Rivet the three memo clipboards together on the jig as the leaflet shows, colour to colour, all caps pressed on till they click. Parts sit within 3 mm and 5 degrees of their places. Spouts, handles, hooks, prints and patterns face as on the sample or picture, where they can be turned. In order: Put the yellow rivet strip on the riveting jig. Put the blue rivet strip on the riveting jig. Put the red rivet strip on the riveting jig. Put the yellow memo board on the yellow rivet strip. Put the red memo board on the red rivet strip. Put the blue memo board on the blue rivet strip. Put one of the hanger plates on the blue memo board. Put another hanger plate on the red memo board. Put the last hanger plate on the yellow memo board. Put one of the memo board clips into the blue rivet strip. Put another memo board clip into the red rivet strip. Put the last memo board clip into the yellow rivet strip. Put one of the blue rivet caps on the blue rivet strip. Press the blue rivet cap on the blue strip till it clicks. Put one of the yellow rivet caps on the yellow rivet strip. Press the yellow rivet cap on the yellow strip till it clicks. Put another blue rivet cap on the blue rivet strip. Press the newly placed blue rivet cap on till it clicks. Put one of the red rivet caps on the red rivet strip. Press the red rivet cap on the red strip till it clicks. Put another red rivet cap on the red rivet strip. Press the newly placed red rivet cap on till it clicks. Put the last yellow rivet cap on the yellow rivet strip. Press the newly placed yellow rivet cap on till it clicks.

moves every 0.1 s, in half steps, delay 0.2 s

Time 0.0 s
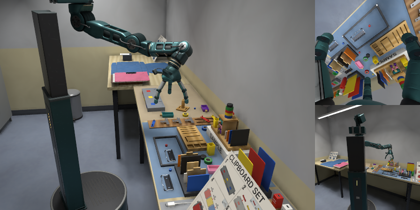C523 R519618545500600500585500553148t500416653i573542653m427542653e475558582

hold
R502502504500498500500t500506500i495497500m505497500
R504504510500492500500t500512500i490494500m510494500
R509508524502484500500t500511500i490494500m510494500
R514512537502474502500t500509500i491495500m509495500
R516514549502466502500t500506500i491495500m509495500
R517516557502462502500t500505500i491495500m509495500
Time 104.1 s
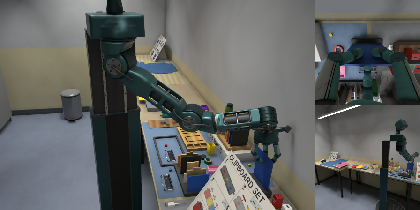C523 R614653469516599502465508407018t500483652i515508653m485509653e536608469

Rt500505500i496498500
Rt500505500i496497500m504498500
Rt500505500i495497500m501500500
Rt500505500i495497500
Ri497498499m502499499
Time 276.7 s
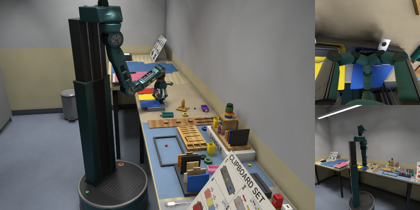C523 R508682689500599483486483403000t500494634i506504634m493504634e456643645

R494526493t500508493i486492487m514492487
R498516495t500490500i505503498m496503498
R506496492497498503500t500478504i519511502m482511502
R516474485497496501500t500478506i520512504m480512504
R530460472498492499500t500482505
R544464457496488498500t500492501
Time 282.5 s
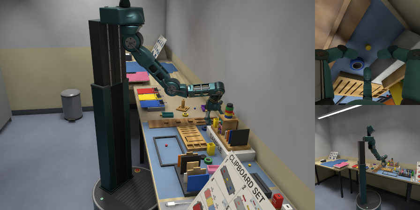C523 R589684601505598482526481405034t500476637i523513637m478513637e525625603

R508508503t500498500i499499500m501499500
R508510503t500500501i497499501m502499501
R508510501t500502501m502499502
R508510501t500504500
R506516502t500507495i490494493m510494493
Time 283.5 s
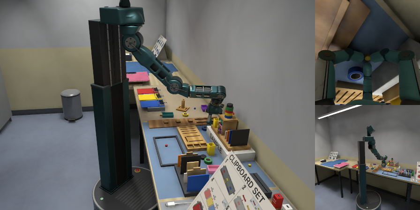C523 R591691602505598481526481405018t500482636i515509636m485509636e528622603

Rt500499501
R500502500
Rt500502501i498499500m503498500
Rt500505500i496497500m505497500
Rt500505500
Rt500505500i495497500m504498500
Rt500500499i498499499m502499499
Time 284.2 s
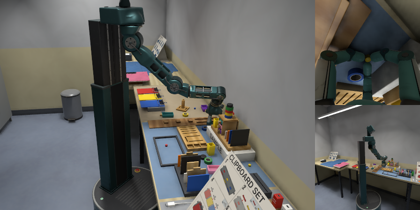C523 R591691602505598482526481405011t500486636i512507637m488507637e528622603

Rt500501498i496498497m504497497
Rm504497496
Rt500503498i496498497m504498497
Rt500504498m504497497
Ri495497497m505497497
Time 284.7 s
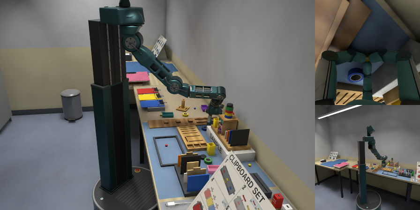C523 R591691602505598482526481405008t500487636i511506636m490506636e528622603

Rt500505498i494496496m506496496
hold
R500496500t500505497i493495495m507495495
R499488502t500506496i492495494m508495494
R495476509500504500500i491494493m509495493
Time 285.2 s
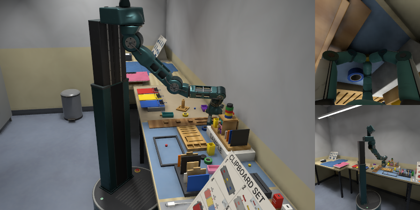C523 R591691602505598482526481405008t500488636i511506636m490506636e528622603

R488466521498508499500
R476460542496516501500
R467456562496524501500
R458454580496530501500
R453454589494534498500
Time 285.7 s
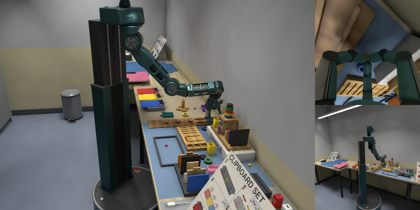C523 R586681612503598479513478403008t500488636i511506636m490506636e522627608

R452456591494534498500
R450456590494536500500
R452456591496536501500
R452456591496536501500
R455460584496532501500
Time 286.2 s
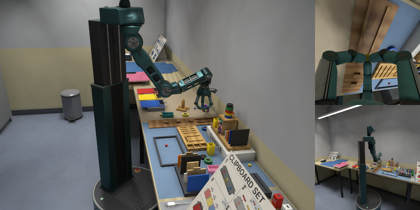C523 R574670633497597474485474405008t500488636i511506636m490506636e513633619

R461464573496528501500
R472474554496522499500
R483482534498514499500
R493492514
hold
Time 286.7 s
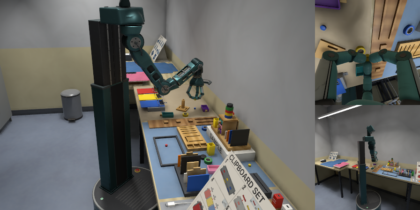C523 R565662650492596472465471411008t500488636i511506636m490506636e510633628

R500500500
Ri491493493m509494494
B499500501
Ri491493492m509494493 B491500508
Ri491493492m509494493 B477500521
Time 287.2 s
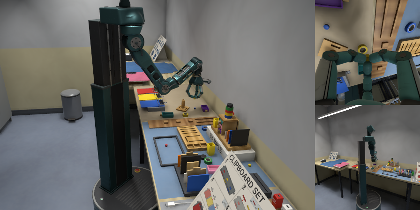C523 R565662651492596472464471411008t500488636i511506637m490506637e510633628

Ri491493492m509494493 B461499536
R491496507i491493492m509494493 B449498548
R490496509i491493492m509494493 B443497553
Ri491493492m509494493 B443497552
Ri491493492m509494493 B449498546
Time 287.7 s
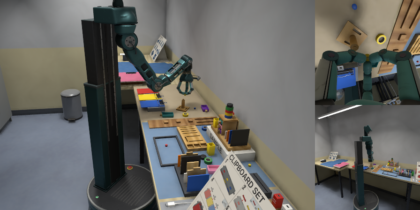C523 R543662676495596471476471407008t500488636i511506637m490506637e492633647

R504502493500500500500i491493492m509494493 B460499535
Ri491493492m509494493 B476499522
Ri491493492m509494493
R508502496i491493492m509494493
Ri491493492m509494493
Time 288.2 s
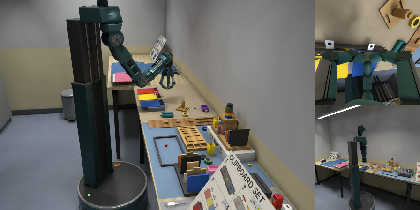C523 R521661696499595470487470405008t500488636i511506637m490506637e474633661

Ri491493492m509494493
Ri491493492
Ri491493492m509494492
Ri491493492m509494492
Ri491493492m509494492
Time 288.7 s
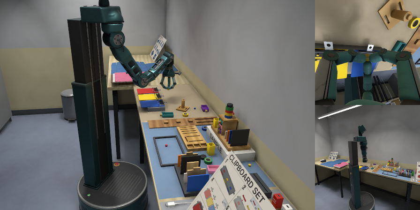C523 R522662695499596470486471405008t500488636i511506637m490506637e474633660

Ri491493492m509494493
Ri491493492m509494493
Ri491493492m509494493
R491504506500502500500i491492492m509494492
R482514512503506499500i491492492m509494492
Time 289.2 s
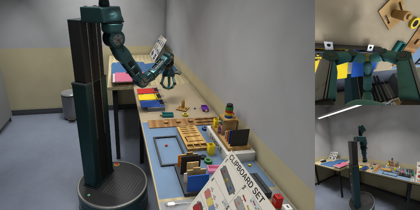C523 R522662695499596471486471405008t500488636i511506637m490506637e474633660

R464528524507512500500i491492492m509494492
R447540537510518499500i491492492m509494492
R437546544510522499500i491492492m509494492
R437546544512522501500i491492492m509494492
R449536536510518499500i491492492m509494493
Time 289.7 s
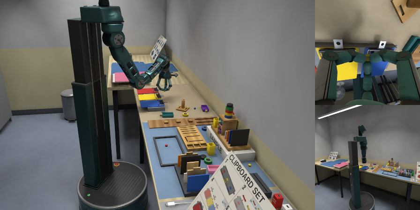C523 R510671703495597477473477407008t500488636i511506637m490506637e466637659

R466526523507512500500i491492492m509494493
R483514511i491492492m509493493
Ri491492492m509493493
R499500502i491492492m509493492
Ri491492492m509493492
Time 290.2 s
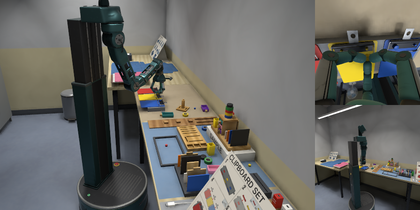C523 R504675708494598482466481408008t500488636i511506637m490506637e460640657

R500500500i491492492m509493492
R506508499i491492492m509493493
R511518495i491492492m509493493
R508520496i491492492m509493493
R504514498i491492492m509493493
R500508500i491492492m509493492
R498508499i491492492m509493492
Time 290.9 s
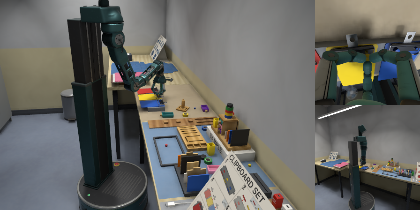C523 R505679707493598482466481408008t500488636i511506637m490506637e460640656

R498508499i491492492m509493492
R500508500t500506497i491492492m509493493
Ri491492492m508493493
Ri491492492m509493492
Rt500506496i491492492m509493492
